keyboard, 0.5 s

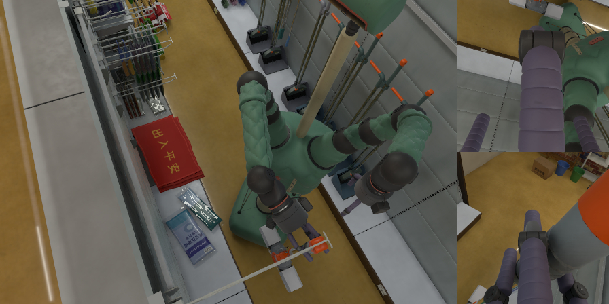R 283 890 170, 64 38 -67, -29 -68 -67, 44. L 420 901 308, 0 100 0, -93 0 36, 102. Camera 1564, 5 89 46, 100 -5 0

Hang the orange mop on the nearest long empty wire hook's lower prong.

R> a32 f7 s15 k2 j2 x10
